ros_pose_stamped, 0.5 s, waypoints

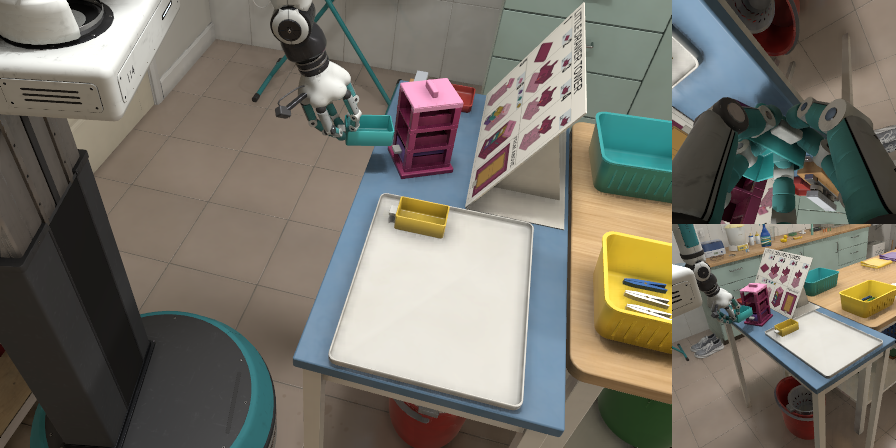R 439 262 101, 37 4 -93, 17 98 11, 18, tips 0 -17 147, 16 -5 146, 11 14 147, -10 13 147, -15 -5 147. Base. Camera 464 -726 830, -2 70 -71, 100 6 3
pose: {position: {x: 0.4395, y: 0.2622, z: 0.1006}, orientation: {x: 0.092, y: 0.977, z: 0.041, w: 0.187}}
gripper: {position: 0.0176}
thumb: {thumb_x: 0.0000, thumb_y: -0.0166, thumb_z: 0.1470}
index: {index_x: 0.0158, index_y: -0.0049, index_z: 0.1465}
middle: {middle_x: 0.0106, middle_y: 0.0144, middle_z: 0.1471}
ring: {ring_x: -0.0095, ring_y: 0.0127, ring_z: 0.1470}
little: {little_x: -0.0154, little_y: -0.0048, little_z: 0.1468}
base: {forward: 0.0000, left: 0.0000, turn_left: 0.000}

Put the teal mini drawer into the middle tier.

pose: {position: {x: 0.4479, y: 0.2648, z: 0.0984}, orientation: {x: 0.093, y: 0.977, z: 0.041, w: 0.189}}
gripper: {position: 0.0027}
thumb: {thumb_x: 0.0000, thumb_y: -0.0091, thumb_z: 0.1435}
index: {index_x: 0.0068, index_y: -0.0019, index_z: 0.1415}
middle: {middle_x: 0.0056, middle_y: 0.0054, middle_z: 0.1421}
ring: {ring_x: -0.0030, ring_y: 0.0103, ring_z: 0.1445}
little: {little_x: -0.0104, little_y: -0.0068, little_z: 0.1448}
base: {forward: 0.0001, left: -0.0005, turn_left: 0.000}
